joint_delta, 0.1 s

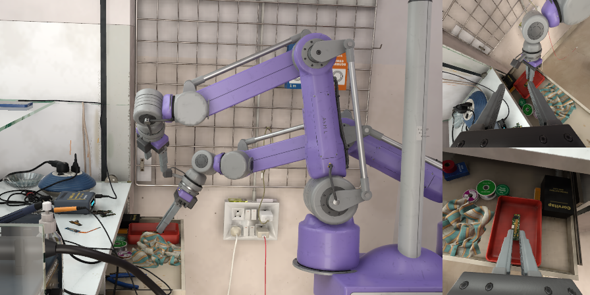R joints -63 65 107 12 59 143, 267 589 33, -4 54 -84, 100 7 0, 12. L joints 87 9 115 53 90 49, 171 603 257, 71 -5 -70, -51 -73 -46, 50. Torso joints 286. Camera -1303 550 585, 98 -8 -19, -8 -100 4

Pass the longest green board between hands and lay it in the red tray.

R500504501501500499495 L500501500500500500500
